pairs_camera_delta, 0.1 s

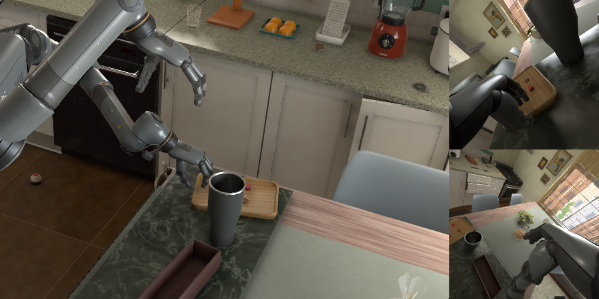R -111 -121 1348, -9 83 55, 99 10 1, 96, tips 17 -13 122, 29 106 124, 6 107 125, -18 107 121. L -84 97 1960, 15 83 53, -98 7 17, 30, tips 17 -23 124, 26 -70 125, 6 -70 125, -15 -70 121. Camera 2175, 9 -83 -55

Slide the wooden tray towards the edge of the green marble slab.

R: position x=+0 y=+0 z=+0 | L: position x=-2 y=+4 z=+3 rotation rx=-0.2 ry=-0.2 rz=-0.1 grip=+1 thumb thumb_x=+0 thumb_y=+0 thumb_z=+0 index index_x=+0 index_y=+0 index_z=+0 middle middle_x=+0 middle_y=+0 middle_z=+0 ring ring_x=+0 ring_y=+0 ring_z=+0
